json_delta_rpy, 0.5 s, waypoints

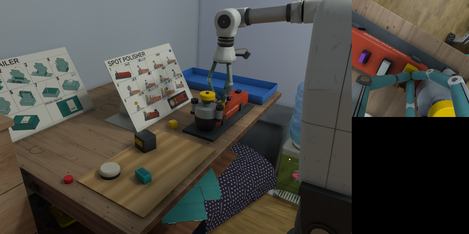R 473 -496 872, 0 0 -100, 0 100 0, 4, tips 0 -7 200, 8 5 200, -8 5 200. Base. Camera -3 468 1297, 53 -73 -44, -81 -59 0

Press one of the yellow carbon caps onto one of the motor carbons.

{"arm": {"position": {"x": 0.1, "y": 0.5, "z": -14.5}, "grip": 0.00, "thumb": {"thumb_x": 0.0, "thumb_y": 7.7, "thumb_z": -1.5}, "index": {"index_x": -9.5, "index_y": -6.0, "index_z": -2.2}, "middle": {"middle_x": 9.3, "middle_y": -5.2, "middle_z": -2.3}}, "base": {"forward": 0.1, "left": 0.2, "turn_left": 0.0}}
